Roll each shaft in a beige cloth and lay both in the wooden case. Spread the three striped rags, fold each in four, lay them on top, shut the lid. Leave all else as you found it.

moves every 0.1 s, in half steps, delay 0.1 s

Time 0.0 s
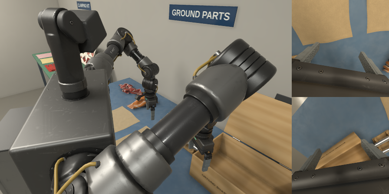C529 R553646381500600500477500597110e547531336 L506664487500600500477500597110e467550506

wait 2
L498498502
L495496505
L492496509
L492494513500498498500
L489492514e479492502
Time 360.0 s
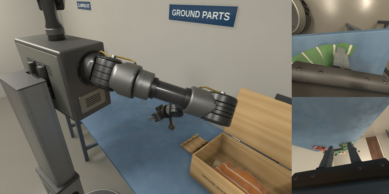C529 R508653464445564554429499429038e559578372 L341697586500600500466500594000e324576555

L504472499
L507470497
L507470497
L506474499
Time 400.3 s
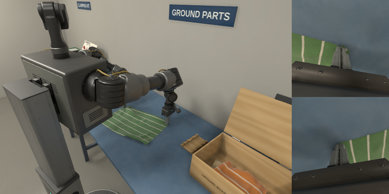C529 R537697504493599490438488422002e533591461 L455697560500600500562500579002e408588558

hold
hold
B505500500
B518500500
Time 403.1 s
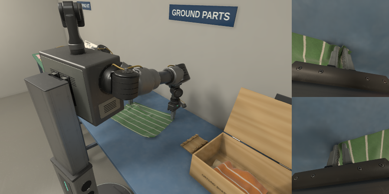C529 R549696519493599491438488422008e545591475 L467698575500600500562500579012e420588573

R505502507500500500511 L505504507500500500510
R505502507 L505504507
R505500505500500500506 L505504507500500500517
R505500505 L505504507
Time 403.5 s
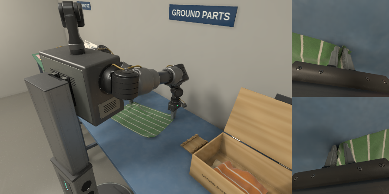C529 R550697520493599491438488422025e544591476 L468698576500600500562500578015e421588572

R505500505500500500506 L505504507500500500514
R503500507 L505504509
R503500507500500500506 L505504509500500500507
R503500507 L505504507
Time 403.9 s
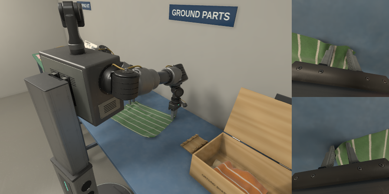C529 R551696521493599491438488422037e543592477 L469698578500600500562500578042e422589571

R505500507500500500505 L505504507500500500507
R505500507 L505504507
R505500507e491514505 L505504507
hold
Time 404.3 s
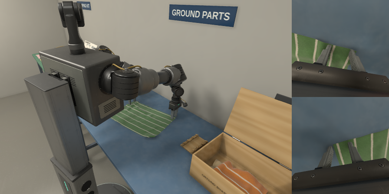C529 R551696522493599491438488422042e541592478 L470698579500600500562500578049e423589571

R502500502 L502502502
R502488500 L500492502
R502476502 L500480502
R502464502 L498470500
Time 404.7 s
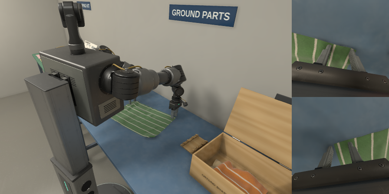C529 R552695522493599491438488422042e541593478 L470697579500600500562500578050e423589571

R499460496 L495466493
R492460486 L488466486
R482466474502500498503 L483466479
R472470463505500497500 L475468471
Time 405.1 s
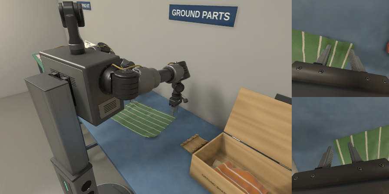C529 R551688521493599491438488422042e545587476 L469690578500600500562500578050e421584573

R466472453505500497500 L471466466
R461472446505500497500 L467466459e471468515
R459472444505500497500 L463466459
R459472444505500497500 L463468459
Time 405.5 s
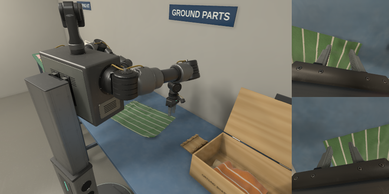C529 R544682512496600495438493422045e555582466 L463684571501600500562500578050e415578576

R459474446505500497503 L465468459
R462476449505500497500 L466470461
R464478451505500497500 L468472464
R471482458 L475476469
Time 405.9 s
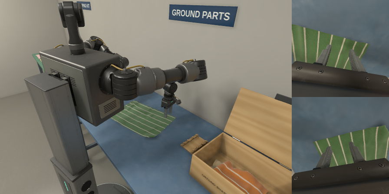C529 R536677501499600498438498422048e562578457 L456677563501600500562500578050e409574578

R477486469502500498500 L482484476
R487492483 L488490488
hold
R500500500
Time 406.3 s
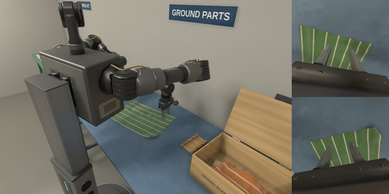C529 R532674496500600500438500422048e564577453 L453674559500600500562500578050e406571579

hold
hold
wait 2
L502500498
hold
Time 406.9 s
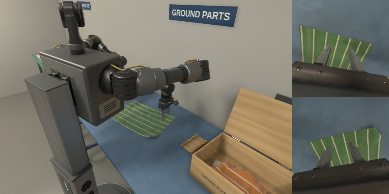C529 R532674496500600500438500422048e564577453 L453674559500600500562500578050e406571579

hold
hold
R498512498 L498514500
R496528497 L496528499
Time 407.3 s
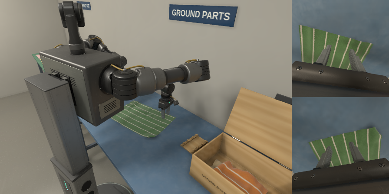C529 R533674496500600500438500422048e564577453 L453674559500600500562500578050e406571579

R494546497 L492546499e507530497
R494554499 L492554499e509536495
R494556497 L494556499e511538494
R496552497 L494552497
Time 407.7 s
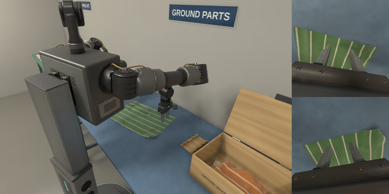C529 R531684496500600500438500422048e563582454 L452684558500600500562500578050e407576579

R498546500 L498546500
R498546498 L498544500
R500540500 L500540500
R500534500 L500534500
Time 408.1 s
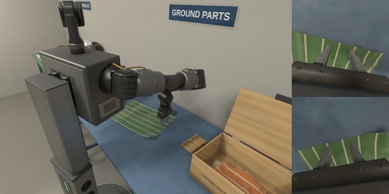C529 R531693495500600500438500422048e562590455 L452693558500600500562500578050e408584578

R500524500 L500526500
R500516500 L500516498
R500508500 L500508500
R500504500 L500504500500500500497
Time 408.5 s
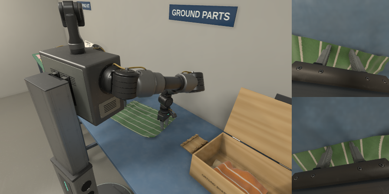C529 R531698495500600500438500422048e561593455 L452698558500600500562500578050e409588577

L500504500500500500496
R500504500 L500504500500500500508
hold
hold
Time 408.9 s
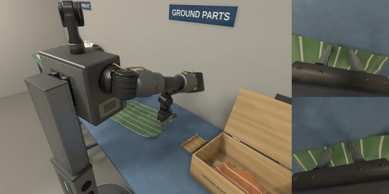C529 R531698495500600500438500422048e561594455 L452698558500600500562500578047e409588577

hold
hold
R500504500500500500495 L500504500500500500496
hold
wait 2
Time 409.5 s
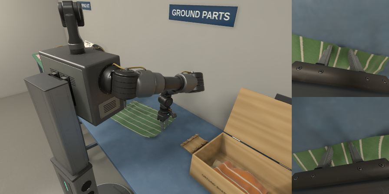C529 R531698495500600500438500422043e561594455 L452698558500600500562500578044e409588577

R500504500500500500496 L500504500500500500495
hold
hold
hold
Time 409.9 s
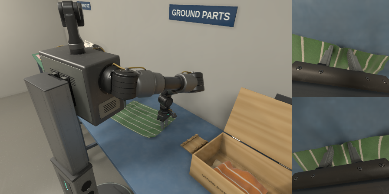C529 R531698495500600500438500422039e561594455 L452698558500600500562500578039e409588577

R500504500500500500495 L500504500500500500496
hold
hold
hold
R500504500500500500496 L500504502500500500495
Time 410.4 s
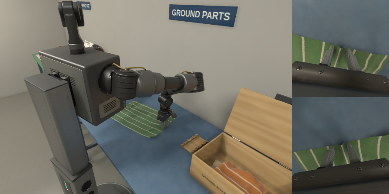C529 R531698495500600500438500422034e561594455 L452698558500600500562500578035e409588577

hold
hold
hold
R500504500500500500495 L500504502500500502496
hold
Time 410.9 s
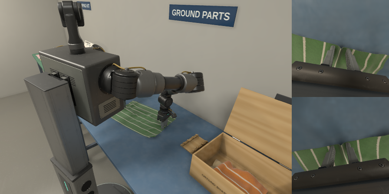C529 R531698495500600500438500421025e561594455 L452698558500600500562500578026e409588577

hold
hold
R500504500500500502496 L498504500500498500495
hold
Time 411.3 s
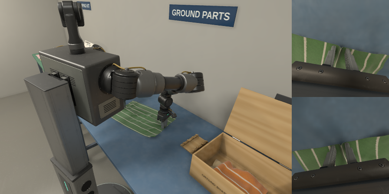C529 R531698495500600500438500421021e561594455 L452698558500600500562500578021e409588577

L500504500500500500500
hold
R500504498500500500495 L500504500500500500496
hold
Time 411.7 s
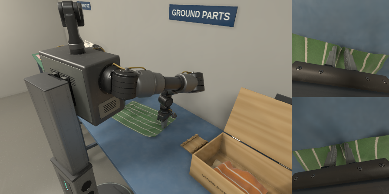C529 R531698495500600500438500421017e561594455 L452698558500600500562500578017e409588577

hold
hold
R500504500498500500496 L498504500500500500495
hold
hold
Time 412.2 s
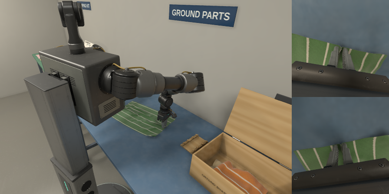C529 R531698495500600500438500421013e561594455 L452698558500600500562500579013e409588577

hold
R500504498500500500494 L500504502500500500494
R500504498500500500494 L500504502500500500494
R502504500500500500495 L500504502500500500495
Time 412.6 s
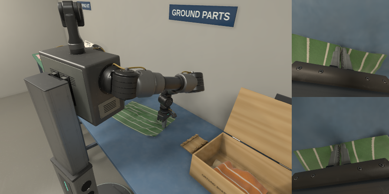C529 R531698495500600500438500421004e560594455 L452698558500600500562500578004e409588577

hold
hold
hold
hold
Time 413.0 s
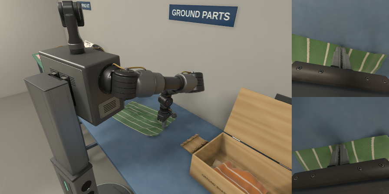C529 R531698495500600500438500421002e561594455 L452698558500600500562500578002e409588577

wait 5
R502490500 L500490502
R502474500 L499474504
R504458501e508466501 L501458504
R504450501 L502450502
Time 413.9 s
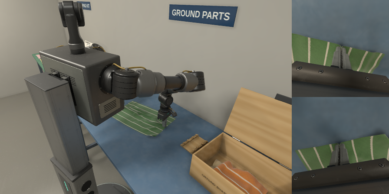C529 R531695496500600500438500421002e561592454 L452694559500600500562499578002e408587577

R504446503 L501446504e499454506
R505444505 L503444505e499456504
R509444508 L505442507e497456504
R508442510e502474502 L508440510e495456503
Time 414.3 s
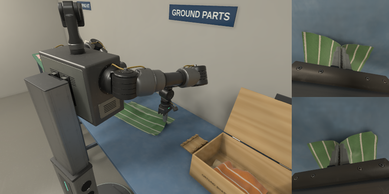C529 R532684496500600500438500421002e563584454 L452684560500600500562499578002e407578579

R508440510e504462501 L508442512
R508438510e504452501 L508440512
R510440512 L508440512
R510442514 L510440514
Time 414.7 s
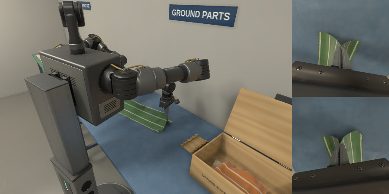C529 R534672498500600500438500421002e564576454 L454672562501600500562499578002e406570579

R510450514 L512450514
R510458514 L512458514
R513466517 L513466517
R515470519 L515470519
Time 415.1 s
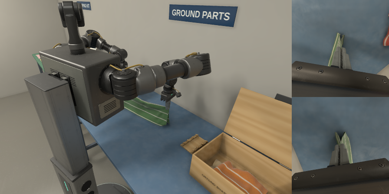C529 R536662501500600500438500421002e564569454 L456662564500600500562500578002e405563579

R515472519e492468509 L515474519
R513476517e490460510 L513476517
R508484510e493470507 L508484510
hold
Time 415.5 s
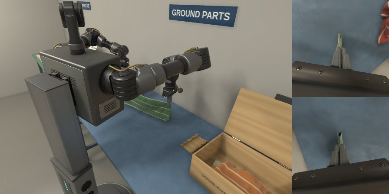C529 R539657505500600500438500421002e563563455 L459657568500600500562500578002e405559579

hold
hold
hold
hold
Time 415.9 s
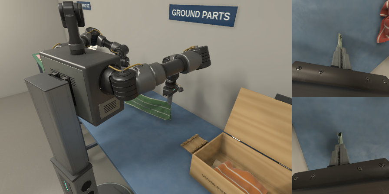C529 R539657505500600500438500421002e563561455 L459657568500600500562500578002e406559578

hold
hold
R500500500 L500500500
hold
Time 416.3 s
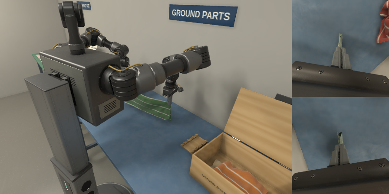C529 R539657505500600500438500421002e563561455 L459657568500600500562500578002e406559578

hold
hold
hold
hold
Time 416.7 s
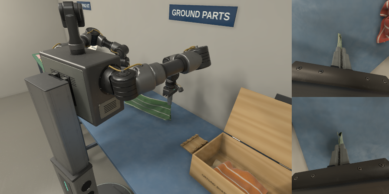C529 R539657505500600500438500421002e563562455 L459657568500600500562500578002e406559578

hold
hold
hold
hold
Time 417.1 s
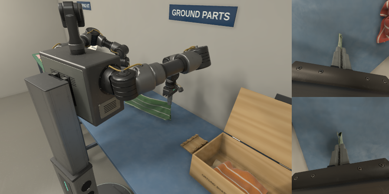C529 R539657505500600500438500421002e563562455 L459657568500600500562500578002e406559578

R495512495 L495512495
R490526488 L490526488
R485536481 L485536481e504518501
R484536477 L482536476
R479534472502502498500 L479532472
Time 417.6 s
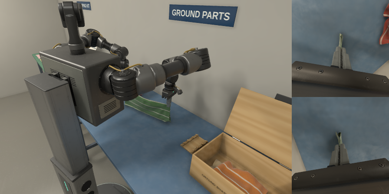C529 R538661503500600500438500421002e563564455 L457661566500600500562500579002e406561579

R475526467 L475526469502500498500
R472520464505500497500 L473520467505500497500
R472518464 L470518464505500497500
R472518464505500497500 L472518464503500496500
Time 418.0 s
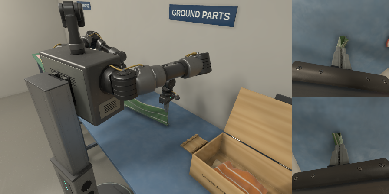C529 R533667497501600502438502422002e564569453 L453666561501600502562498578002e404565580

R472522464505500497500 L472522464505500497500
R474526465505500495500e500518500 L472528464505500495500
R472532464505500495500e499522504 L472532464507500495500
R472536464507500495500e497528504 L472534464505500495500
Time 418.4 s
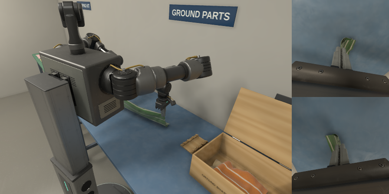C529 R528671490504600505438507422002e565573452 L447671553504600505562493578002e403569580

R472538464507500495500e497534504 L474536465507500495500
R474540465507500495500e495542503 L472540464507500495500
R473536467507500495500 L474538465507500495500
R473538467507500495500 L474538465507500495500
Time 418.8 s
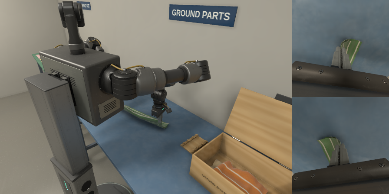C529 R522678483508599510438512422002e564579453 L442678547507599510561488578002e404576580

R471538466507500495500 L473538467507500495500
R474538465507500495500 L473538467507500493500
R474536465507500495500 L473536467507500493500e500564490
R477532469505500495500 L475532469507500495500e502562488
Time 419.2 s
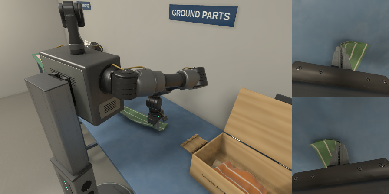C529 R517686477511598514439518423002e562588454 L437686540511598514561482577002e406585578

R478528474505500495500 L478528474505500497500e504550487
R480524476 L482524476505500497500e515536486
R482522476505500497500 L482522476505500497500e517534485
R482522476505500497500 L482522474505500497500e521534483
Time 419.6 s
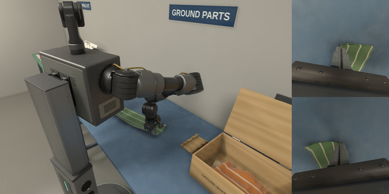C529 R513692471514597518439522424002e559596457 L432692535514597518560478577002e407596576

R484518477505500497500 L483518479505500497500
R483514479 L485514481
R487510483 L487510483
R486508485 L487508483
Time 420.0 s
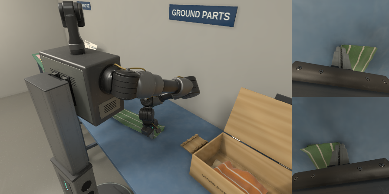C529 R509695467515597520440525424002e555602459 L429695530516597520560474576002e411602573

R488506486 L489506484
R492504488 L492504490
hold
hold
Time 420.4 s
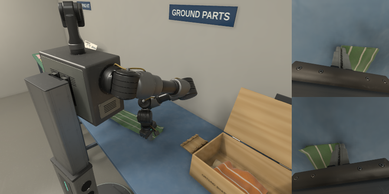C529 R507697464516597520440526424002e553605461 L427697527516597520560474576002e413604571

hold
hold
hold
R498500498500500498510 L497500495500500500510
R495500493500500498516 L495500493500500500516
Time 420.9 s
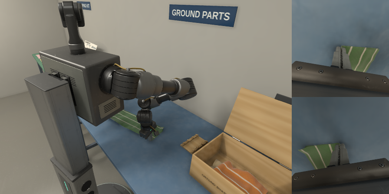C529 R507697464516597520440525424002e553605461 L427697527516597520560474576002e413605571

R494500491 L494500491
R494500491500500500508 L493500493500500500512
R493500493 L494500491
R492502488500500500509 L492502490500500500508
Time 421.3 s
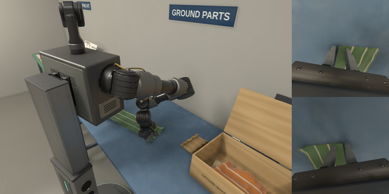C529 R506696463516596521440526424025e550606463 L426696526516597520560474576026e415605570

R492502488 L492502488
R489504484498500502509 L488504486500500500509
R487504483e488502512 L487504483
R485506481e482502519 L483506481
